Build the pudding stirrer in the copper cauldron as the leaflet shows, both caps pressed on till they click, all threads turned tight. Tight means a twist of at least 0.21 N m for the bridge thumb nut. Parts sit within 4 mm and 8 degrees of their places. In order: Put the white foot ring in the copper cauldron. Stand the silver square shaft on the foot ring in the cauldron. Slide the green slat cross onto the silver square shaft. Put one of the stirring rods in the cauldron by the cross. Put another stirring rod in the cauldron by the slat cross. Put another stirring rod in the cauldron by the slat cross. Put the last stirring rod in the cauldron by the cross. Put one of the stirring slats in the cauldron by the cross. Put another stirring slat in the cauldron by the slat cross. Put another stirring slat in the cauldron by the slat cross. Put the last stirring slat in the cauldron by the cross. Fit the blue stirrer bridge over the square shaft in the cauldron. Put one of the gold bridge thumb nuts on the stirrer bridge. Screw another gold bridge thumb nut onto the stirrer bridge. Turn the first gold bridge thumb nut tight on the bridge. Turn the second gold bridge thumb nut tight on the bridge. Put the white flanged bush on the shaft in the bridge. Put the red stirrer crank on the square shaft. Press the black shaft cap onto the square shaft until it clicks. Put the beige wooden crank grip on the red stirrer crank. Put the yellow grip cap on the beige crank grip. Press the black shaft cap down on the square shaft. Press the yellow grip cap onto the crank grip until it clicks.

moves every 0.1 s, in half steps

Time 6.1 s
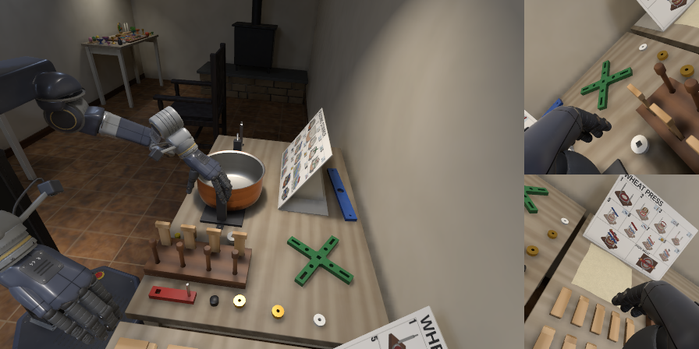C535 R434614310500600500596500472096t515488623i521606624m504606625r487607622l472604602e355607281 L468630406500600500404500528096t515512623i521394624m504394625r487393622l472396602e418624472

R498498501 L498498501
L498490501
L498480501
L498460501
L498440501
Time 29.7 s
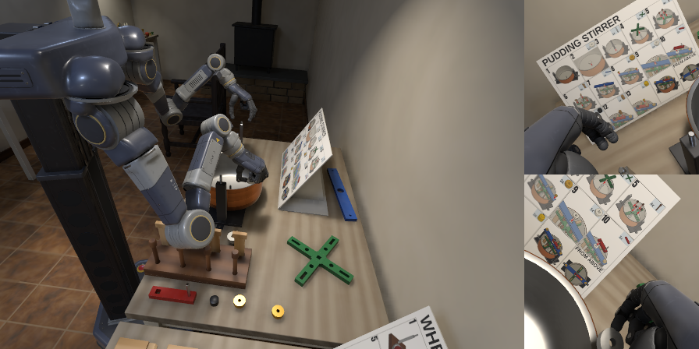C535 R500637435501600499600499503016t516522606i518562608m506544566r490542559l478540554e466622365 L487615521498598483401500510059t515490624i524416626m506416625r490460567l478461560e407618529

R437534578500496500500e510504561
R437546575500496500500e498506557
R442552571501496502500e493506552 L499500498
R447552565501496502500
R463544544500496500500
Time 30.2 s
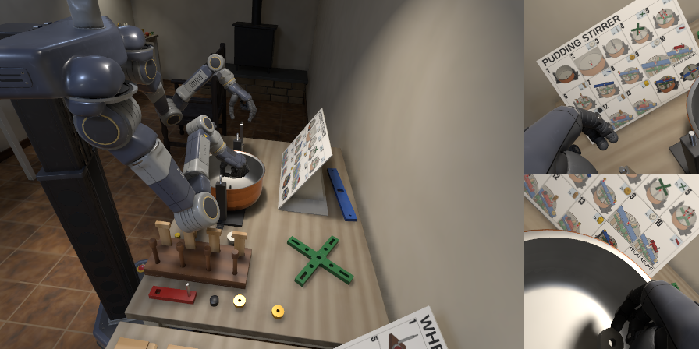C535 R484649456500600498600500506016t516522606i518562608m506544566r490542559l478540554e466624381 L487615521498598483401500510059t515490624i524416626m506416625r490460567l478461560e407618529

R479532524
R491518508
hold
R500498496
hold
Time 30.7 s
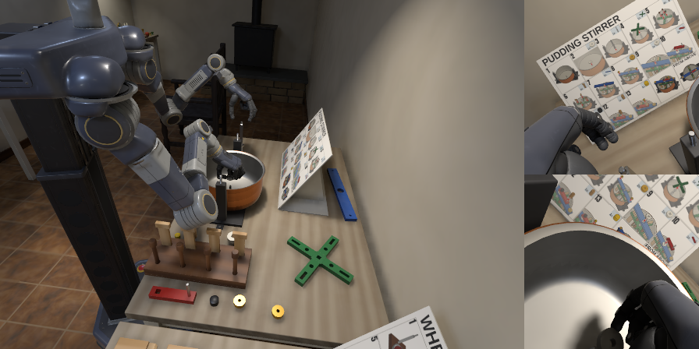C535 R482654459500600498600500507016t516522606i518562608m506544566r490542559l478540554e465624383 L487615521498598483401500510059t515490624i524416626m506416625r490460567l478461560e407618529

hold
hold
L496496498
R500500496
hold
L498498497
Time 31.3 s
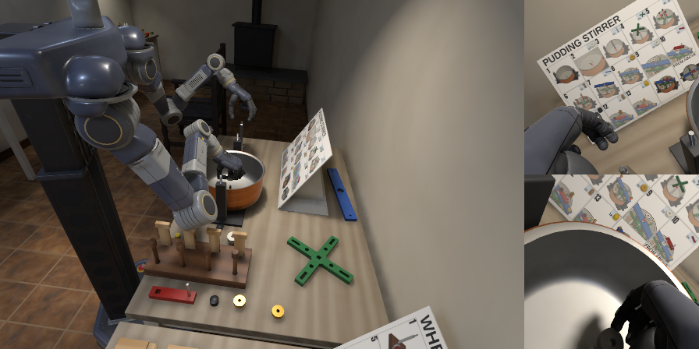C535 R482654459500600498600500507016t516522606i518562608m506544566r490542559l478540554e464624383 L487615521498598483401500510059t515490624i524416626m506416625r490460567l478461560e407618529

hold
hold
R499510498502500499500
R498520497
R500526496504500500500
R500528496
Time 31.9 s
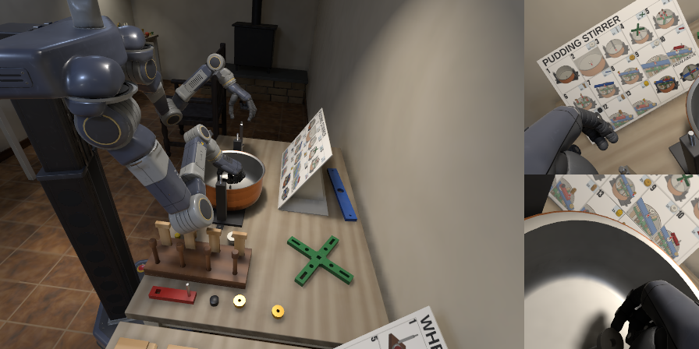C535 R482658459501600501600499507016t516522606i518562608m506544566r490542559l478540554e462626381 L487615521498598483401500510059t515490624i524416626m506416625r490460567l478461560e407618529

R498526497
R499524498e496502493
R499528498e498502492
R499534498e493504492
R499532498
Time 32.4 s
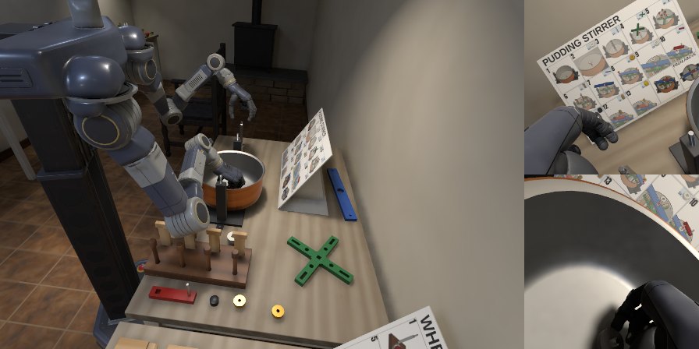C535 R482667459501600501600499507016t516522606i518562608m506544566r490542559l478540554e460627378 L487615521498598483401500510059t515490624i524416626m506416625r490460567l478461560e407618529

R498526497
R498514497
R499504498
hold
hold
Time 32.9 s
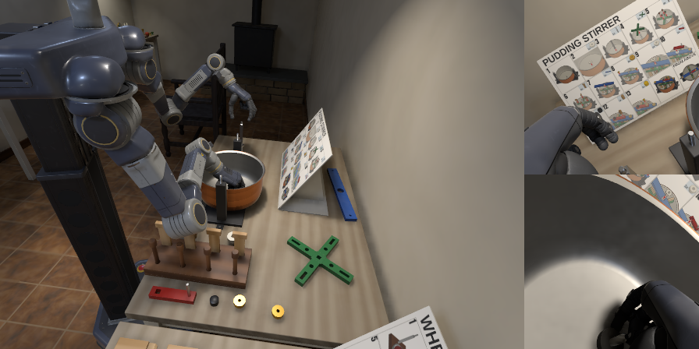C535 R482670459501600501600499507016t516522606i518562607m506544566r490542559l478540554e458628378 L487615521498598483401500510059t515490624i524416626m506416625r490460567l478461560e407618529

L500528500487500501500t500495500i500504500m500504500
R499496498i500499500 L500558504473500502500t500494500m500505500
R499482498t500499500i500501500 L500582504469500502500i500505500m500505500
R500464496t500497500i500502500 L500594504471500503500t500496500i500505500m500505500
R501440486500494500500t499496500i500503499 L498600501483500503500t500496500i500505500m500505500e482526457
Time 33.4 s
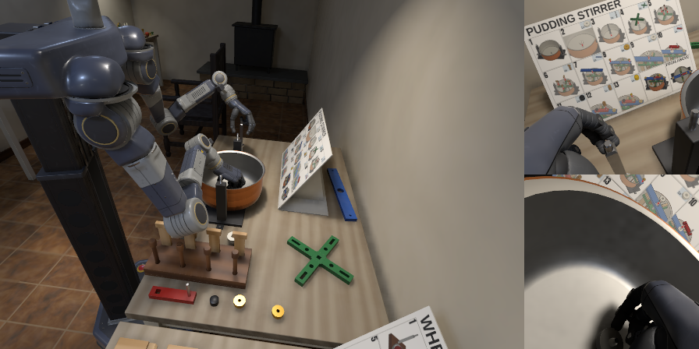C535 R482666458501600501600499507018t516521606i518563608m506544566r490542559l478540554e459627378 L487632522496592462401500510048t515484624i524421626m506421625r490460567l478461560e403625519

R505420472500486500500t498496501i499504500e519490477 L499600498i500505500m500505500e482522457
R506412455500478500500t499495502i498511500m500499503r500499503l500500502e518486459 L499600498500500500500t500496500i500506500m500505500e487520457
R509408444500472500500t501499500m500499505r500498503l500500503e518484451 L498598497t500496500i500506500m500505500e491518461
R509408439500470500500t502502499i499507500m500500506r500498504e518482448 L498580497t500496500i500506500m500505500e495512471
R509410439498470501500r500499503e522478450 L499556498t500496500i500506500m500505500
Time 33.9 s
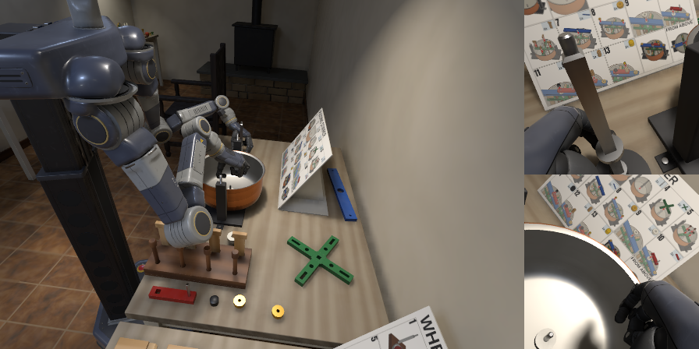C535 R485639445501600501595499531027t516518607i516575608m506543572r490540562l478540556e464624367 L487660521495591459401500511033t515478624i524431626m506430625r490460567l478461560e400630509

R510410437498470501500m500500503l500500502e523474452 L499532498506500499500t500496500i500506500m500505500
R510414434500470500500r500500502e518472448 L498516497512500497500t500496500i500506500m500505500
R513424423500470500500 L498504497515498498500t500495500i500506500m500505500
R515436413498470501500r500501502l501499502 L498498497513498499500t500495500i500506500m500505500
R516452403498470501500 L498498497509500499500t499495500i500501500m500505500
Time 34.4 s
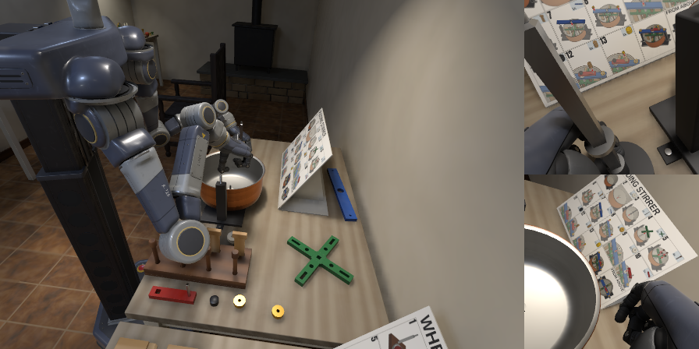C535 R488619424500600501582499557026t516519606i516575608m506543574r491540565l479540559e465617350 L487664521497595469400500510019t516472625i524438626m506438626r490460567l478461560e399632504

R515466399498470501500 Lt499495500m500505500
R515472399500472500500 Lt500495500m500500499
R517476405500472500500e433488440 Lt500496499i499506499m500503499r500500499
R511482427498478501500 Lt501489497i499509498m500507497r500500497l501500498
R507488452498486501500 L498498501t502483494i498513496m500511495
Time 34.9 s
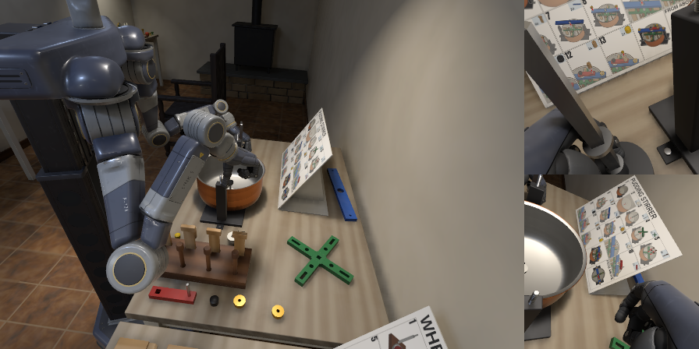C535 R492612400500600500567500574026t516519606i516575608m506543574r491540566l479539560e448615333 L487664521497595469401500510014t515469625i524439626m506439626r490460565l479461559e399632504

R503496477500494500500 L498490501i498511496r500500497l501499497
L498476501t502485495i498509497m499509496r500500497
L498458501t502483494i498509497m499509496r500500497l501500497
L497448499t502481493i498510496m499510496r500500497l500500498
L497454499r500500497l500500498
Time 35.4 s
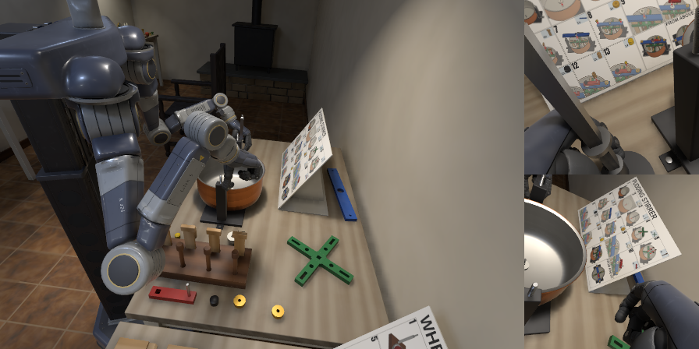C535 R493612398500600500566499575026t516519606i516575608m506543574r491540566l479539560e446615332 L487655521497595469401500510013t515468624i524440626m506440625r490460560l479460555e399631506

L497468499l500500498
L499484498r500499497l500499498
R497498499
Ll500499498
hold
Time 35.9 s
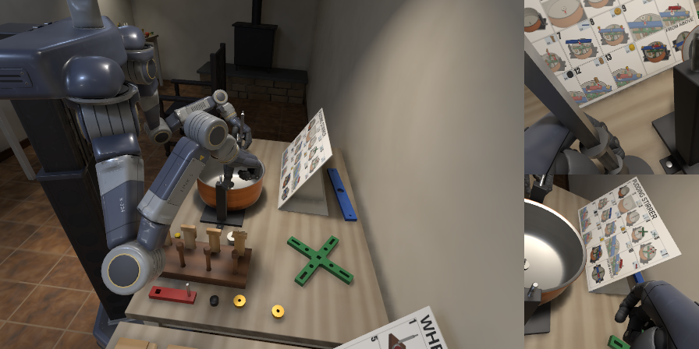C535 R493612398500600500566500575026t516519606i516575608m506543574r491540566l479539560e446615332 L487652521497595469401500510013t515468624i524440625m506440625r490459557l478459552e400630508

Lr500499499l500499498
hold
R497500499
Lr499499499
R497500499
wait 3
Rt501498504i500504505m500500504
Rt502491513i501513515m499505523
Rt502480517i503523516m498529544
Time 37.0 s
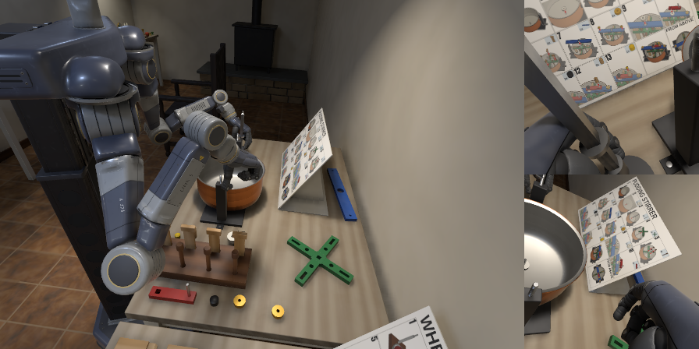C535 R493612398500600500566500575037t518513615i516585619m506544589r491540566l479539560e446615332 L487652521497595469401500510013t515468624i524440625m506440625r490457556l478458550e400630508

Rt498475512i505524510m498552544
Rt498480504i505513503m500555527
Rt498488500i505506500m503535507
Rt499495499m502517500
Ri502502499
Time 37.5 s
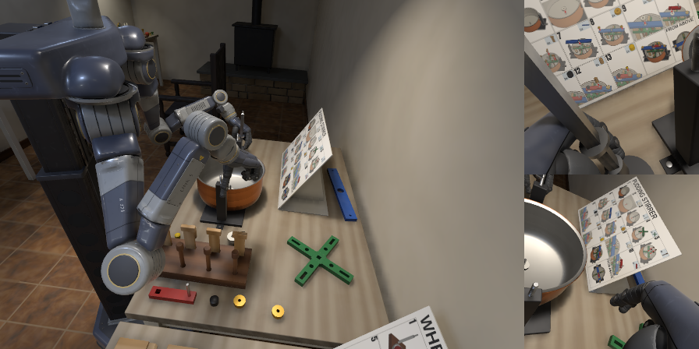C535 R493612398500600500566500575096t516488623i523603625m506605626r491540566l479539560e446615332 L487652521497595469401500510013t515468624i524440625m506440625r490457556l478458550e400630508

hold
R500500500t500507501i500497500m500496499 L499496498
R511508496t500515502i500490500m500488500 L507488492
R527518491t500514501m500488500 L518476478
R551532484t500511500m500487500 L533458460502498499500
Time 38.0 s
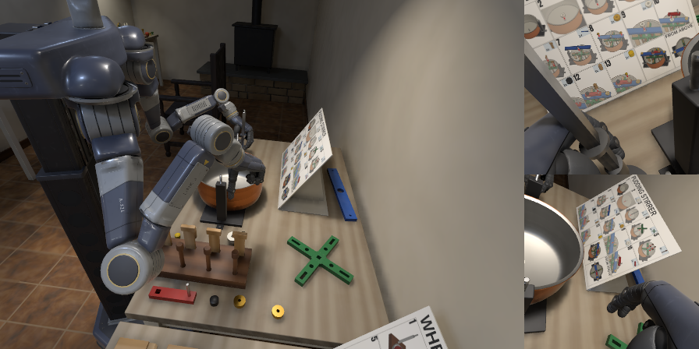C535 R497615397500600500566500575076t515503625i523592626m506594625r491540566l479539560e445616333 L490649518497595469400500510013t515469624i524440625m506440625r490457556l478458550e401630509

R572544477t500509500i500493499m500488500 L544442444
R582550474t500511500i500489500m500488500 L544434433502498499500e531484533
R584552474t500506500i500489500m500490500 L540434426501496497500e534482531
R585552476499498498500t500503500i500496500m500495500 L532440419
R584550474t500503500i500496500m500497500e530488499 L522450411501498497500
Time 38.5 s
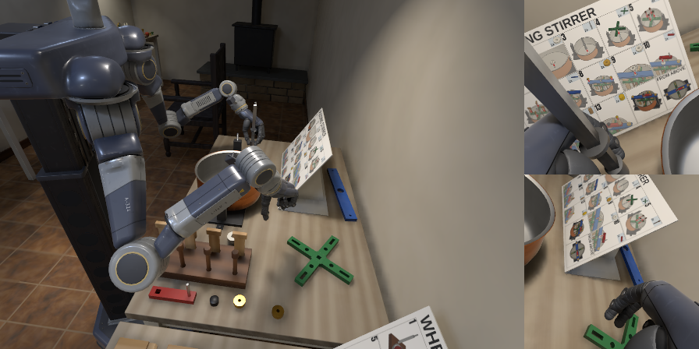C535 R521629390499600500565500576053t515512625i523581626m506580625r491540566l479539560e448616334 L501633498499596471400501508013t515469624i524440625m506440625r490457556l478458550e410626516

R584550474t500499500i500499500m500499500e532486500 L507468404502496499500
R585552476t500505499i500496499m500497499r500500499l500500499e537486504 L490488399502496499500
R585552476t500502500i500499500m500499500r499500500l500499500 L472514403
R585548476t500506500i500497500m500497500l500500499 L457534414501498497500
R576542479t500499500i500501500m500501500l500500501 L452544433
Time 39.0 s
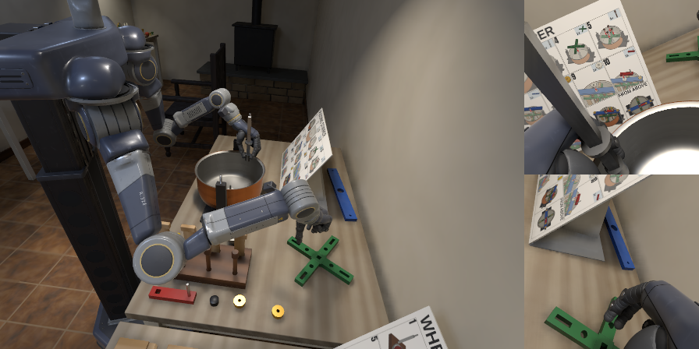C535 R545644383499600500565500576045t515517625i523577625m506577625r490540566l479539559e458612336 L495635472501596472400502505013t515469624i524440625m506440625r490457556l478458550e408631505

R566536483m500501500 L453546451499498498500
R560534484 L455542459499498498500
R554532485t500499500 L460536463502498499500
R550530487 L459536466e445480361
R544530488 L459536468e445470384
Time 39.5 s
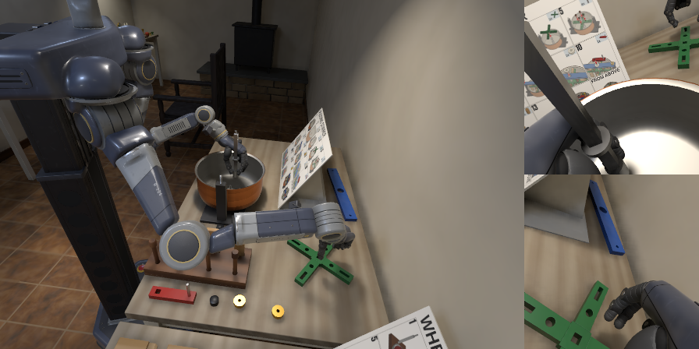C535 R561654379500600500565500576049t515515624i523579625m506578625r490540566l479539560e470607341 L484647462502596473400503503013t515469624i524440625m506440625r490457556l478458550e390633467

R528530493 L465534476500500500500e455472422
R512528497 L477528488
R503516501 L486516496
hold
hold
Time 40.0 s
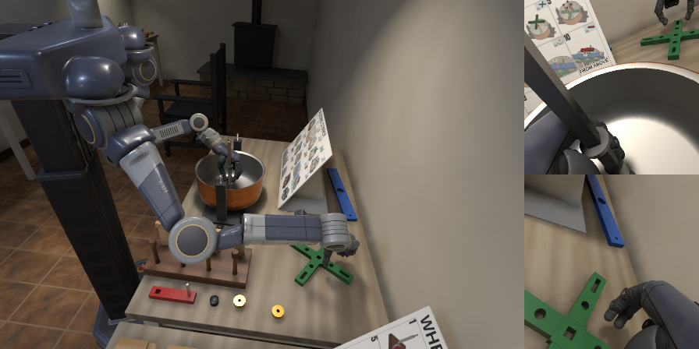C535 R564659378500600500565500576049t515515624i523579625m506578625r490540566l479539560e473606343 L480652459503596473400503503013t515469624i524440625m506440625r490457556l478458550e383628455

hold
hold
R497498502 L498498501
R498496504
R496496505500498500500 L498498504
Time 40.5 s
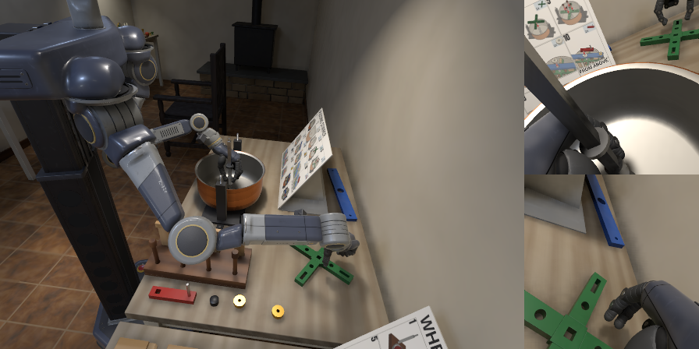C535 R564659378500600500565500576049t515515624i523579625m506578625r490540566l479539560e473606343 L480652459502596473400503503013t515469624i524440625m506440625r490457556l478458550e383628455

hold
hold
hold
L499504503498498501500
L500510504498496501500
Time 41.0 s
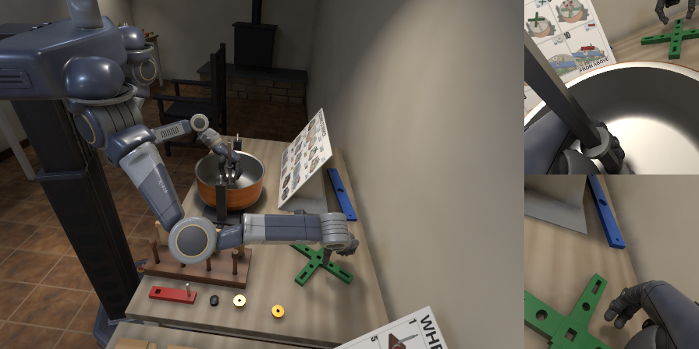C535 R563659378500600500564500576049t515515624i523579625m506578625r490540566l479539560e473606344 L481653460502596472400503502013t515469624i524440625m506440625r490457556l478458550e383628455

L499512503
L497516502e495502507
L497522502e491504517
L498524501e493500511
L499524503e494500506
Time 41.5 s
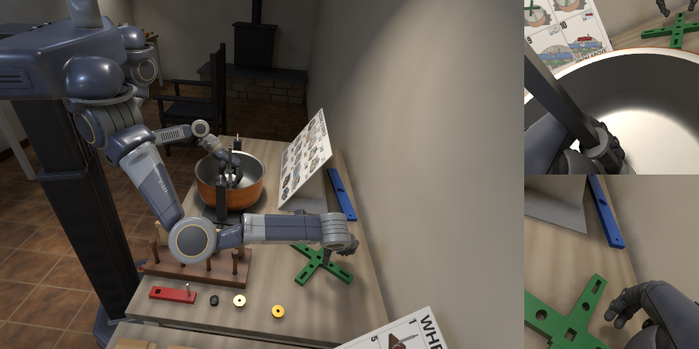C535 R563659378500600500565500576049t515515624i523579625m506578625r490540566l479539560e473606343 L481659460502596472400503501013t515469624i524440625m506440625r490457556l478458550e381628456

L498520504e497502506
L497510502e499502505
hold
hold
R498516501t500505500i500495500m500495500 L497500502t500491498i499505499m500505498
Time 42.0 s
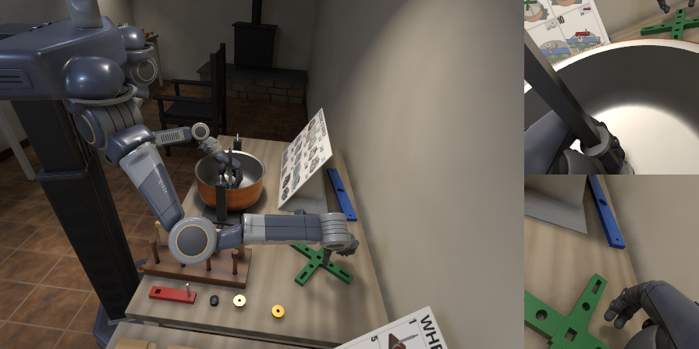C535 R563659378500600500565500576048t515515624i523579625m506578625r490540566l479539560e473606344 L481661460502596472400503501013t515469624i524440625m506440625r490457556l478458550e380628457

R498536501 L498500504497500499500t500501500i500501500m500501500
R497540502t500505500 L498496504487500501500t500502500i500499500m500499500
R498534501t500504500i500496500m500496500 L499488505479500500500t500502500i500497500m500497500
R498522501t500504500i500496500m500496500 L499476505486500499500t500503500i500496500m500496500
R497510502t500504500i500496500m500496500e502498499 L497464502t500507500i500491500m500491500r500501502l500501501
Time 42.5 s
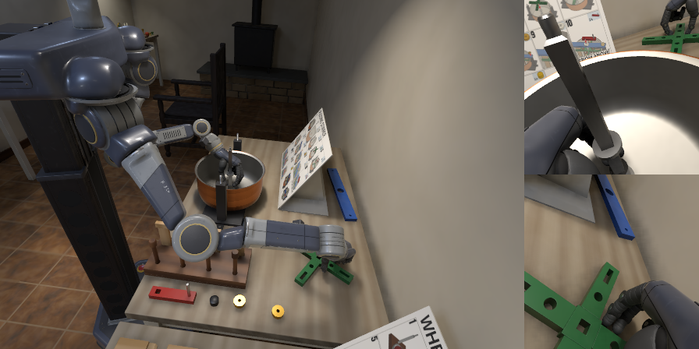C535 R564669378500600500564500576034t515522624i523571625m506571625r490540566l479539560e473608347 L481658460502593462400503501022t515473624i524436626m506436626r490457556l478458551e382629458

R496502500t500504500i500496500m500496500e501496497 L497450499t500513500i500487500m500487500r501503503l501502505
R497500499t500504500i500496500m500496500 L497440499t500509500r500502506l500501504
Rt499504500i500496500m500496500 L498436501r500501504l501501506
Rt499504500i500496500m500496500 L498436501r500500503
Rt499500500i500496500m500501500 L498436501r500500502l501501504
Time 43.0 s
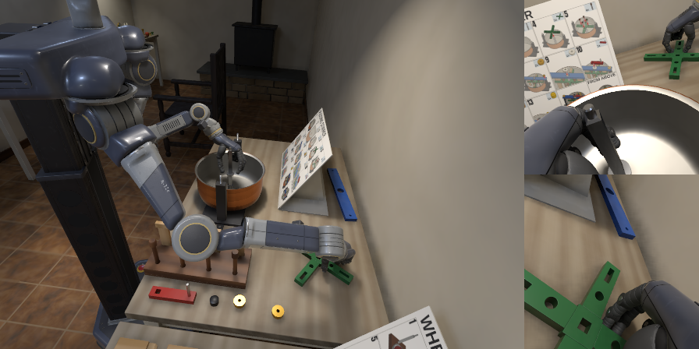C535 R563669378500600500565500576026t515525625i523566625m506566625r490540566l479539560e473608346 L481641460502593462400503501044t515483624i524424626m506424626r490460562l479460558e387632466

Rt501509498i500497499m500497499l500500499 L498434501r500500502
Rt503527491i499489496m500489495r500500497l500500497 L498426501r500500502
R497498499t505541481i498482493m499481491l501500497 L497418502498502501500r500500502
R497490502t505543478i497479492m499480490r500500497 L494414513503506501500r500500502
R498478504i497478492m499479491r500500497l501501497 L490416527512510500500
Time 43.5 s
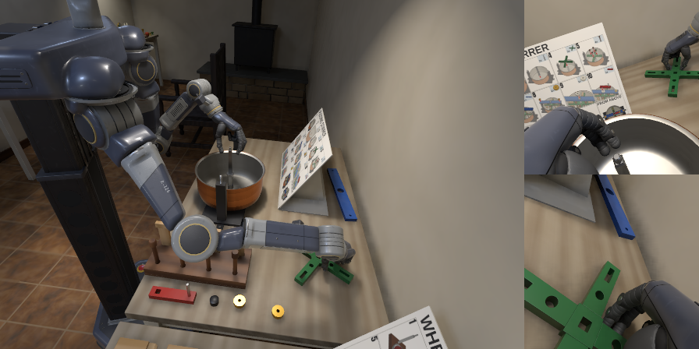C535 R563669378500600500565500576022t515529624i524565625m506565625r490540563l479539557e473608346 L480622461501593464400503503044t515483624i524424626m506424626r490460565l479461559e404634494

R498462501m500479490 L480434546519518501500e583460612
R497452499t505541479i497477491r500500497 L474458563523522500500e544464581
R497458499m498478490r500501497l500500498 L467478579526524497500e505476557
R498470501 L464490585526524497500e473478557
Rr500501497l500500498 L464498590526524497500e450472566
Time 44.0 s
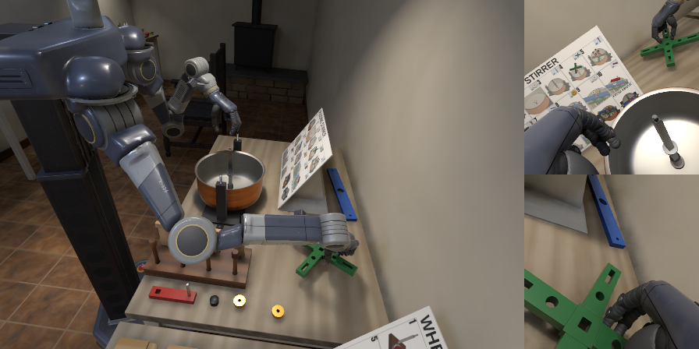C535 R563659378500600500565500576021t515529624i523566625m503565625r490541559l478540553e473606343 L473611482498599488403501525044t515483624i524424626m506424626r490460566l479461559e413626516

R497494502 L467500586525522495500e438468564
Rr500501498l500501498 L473500566519516496500e444472551
L482500541511510498500e460478535
L490500519504506500500e479488516
R499498498r500501499l500501499 Le494496506
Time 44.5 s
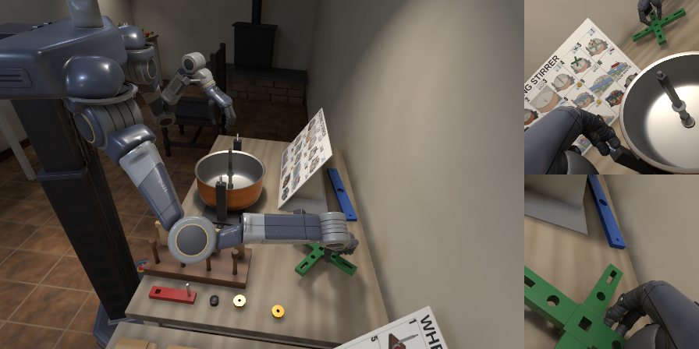C535 R563659378500600500565500576021t516529624i523566625m503564625r490542556l478541551e473606343 L468612496500600500407500536044t515483624i524424626m506424626r490460566l479461559e400620527

hold
hold
hold
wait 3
R499496498t504542479
hold
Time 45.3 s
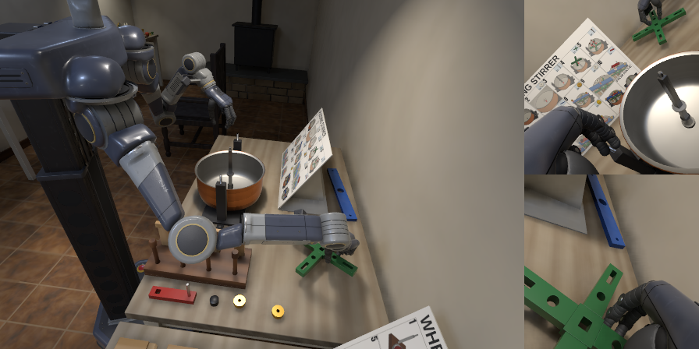C535 R563659378500600500565500576021t515529624i523566625m503564625r490543556l478542551e473606343 L468612495500600500407500536044t515483624i524424626m506424626r490460566l479461559e400619527

hold
hold
R489484509500498500500 L498484501e506480527
R479468519501496502500 L498466501e509454555
R466446533501490502500t503542479 L496442500e515418582
R457428546501486502500 L496424500e520392590
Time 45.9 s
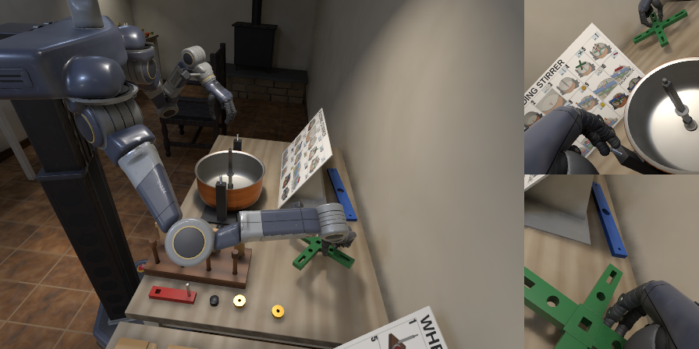C535 R560652382500600500561500579021t515529624i523566625m503565625r490543556l478542551e471606341 L468605495500600500407500536044t515483624i524424626m506424626r490460566l479461559e402609538

R451418551501484502500 L497434499e519410565
R449416552501484502500 L497458499e511440535
R448416551501484502500 L497480499e503470517
R447416552504484502500 L498492501
R445420557504484502500e517478497 L498498501
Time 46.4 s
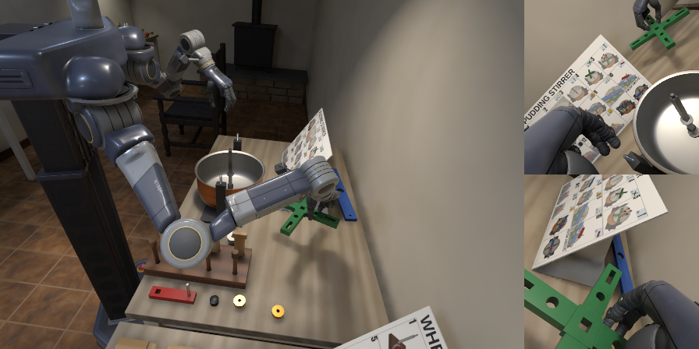C535 R546630397499600501549499587021t514529624i523565625m503565625r490543556l478542551e472603338 L468594495500600500407500536044t515483624i524424626m506424626r490460566l479461559e405594549

R443428561501482502500e521476500
R435444567499482503500e518484508
R429458573502484503500e518492515
R427468577502484503500
R427476577501484502500
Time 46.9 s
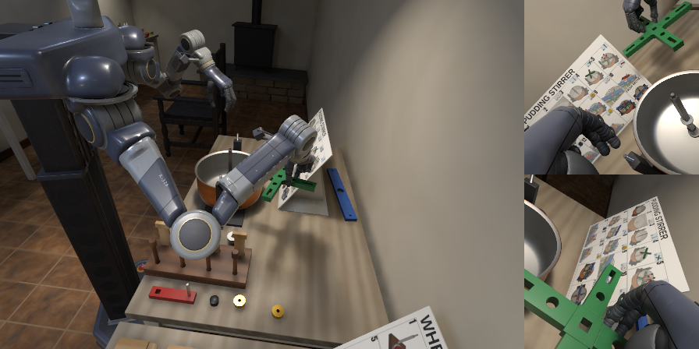C535 R528616416497600501534500594021t514529624i523565625m503565625r490543556l478542551e476600340 L468594496500600500407500536044t515483624i524424626m506424626r490460566l479461559e405594548

R425478578501484502500
R425478578502484503500t503541479i497476490e524494530
R425478578502484503500e529490534
R425478578501482502500e531488538
R424482576501482502500
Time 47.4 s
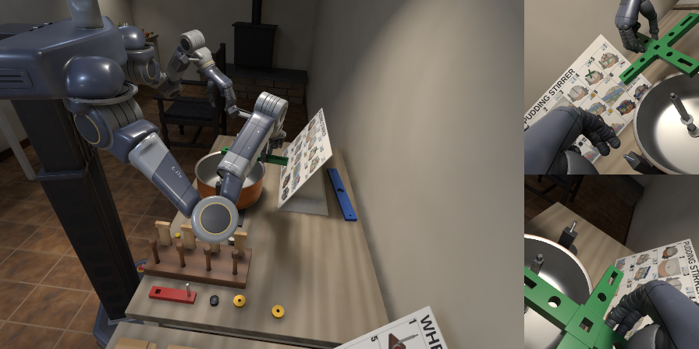C535 R508610438495600501519500598021t514529624i520566625m502565624r490543556l478542551e483598349 L468594496500600500407500536044t515483624i524424626m506424626r490460566l479461559e405594548

R424484576502484503500
R427490577502484503500
R431496572501486502500
R450508550501490502500
R473516525503494501500t502541480m503478490
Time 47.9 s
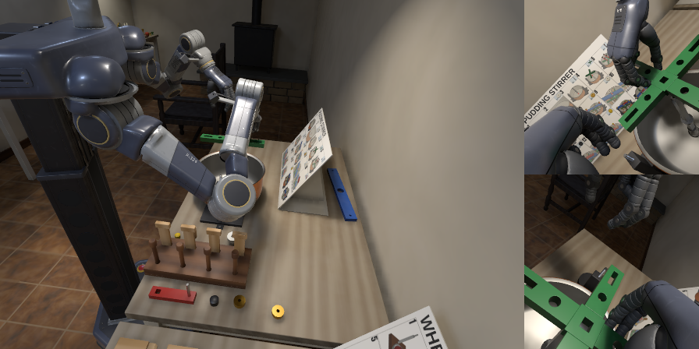C535 R490609458493600501505500600021t514529624i520566625m502565624r490543556l478542551e490596364 L468594496500600500407500536044t515483624i524424626m506424626r490460566l479461559e405594548

R490512506
Re501496497
R498498497500500500500
hold
hold
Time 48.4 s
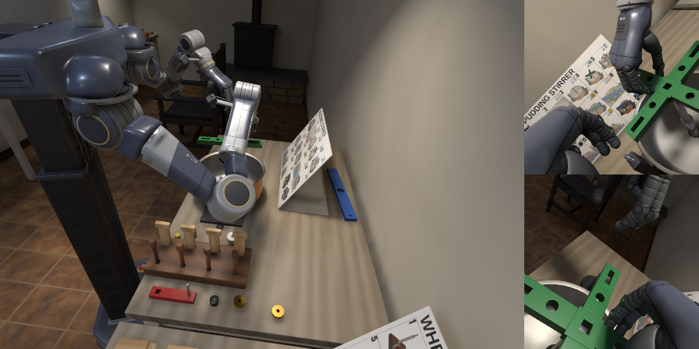C535 R489611459493600501504499600021t512529624i520565625m503565625r490543556l478542551e490597364 L468594496500600500407500536044t515483624i524424626m506424626r490460566l479461559e405594548

R499498498
R501498497 L498498497
R500498496
R500498496
hold
